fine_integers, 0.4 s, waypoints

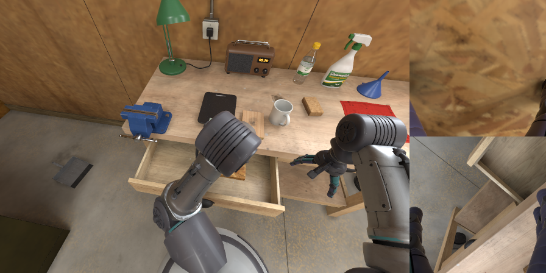R 323 47 1116, 0 0 -100, 0 100 0, 83, tips 0 -50 96, 8 49 97, -8 49 97. L 288 257 917, 17 18 -97, 71 -71 0, 83, tips 0 54 93, 8 -54 94, -8 -55 93. Camera 21 60 1505, 33 48 -81, 82 -57 0
32251,4725,111643,-4,31401,1,8320,0,-4983,9610,760,4899,9687,-760,4899,9687,28798,25663,91703,-27905,-11551,-3534,8320,0,5406,9346,760,-5425,9387,-760,-5471,9318

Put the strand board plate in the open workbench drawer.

32281,4744,111636,-7,31397,12,8320,0,-4983,9610,760,4898,9687,-760,4898,9687,28653,25232,82643,-27936,-11556,-3502,8226,0,3118,9974,760,-3485,10033,-760,-3571,10019
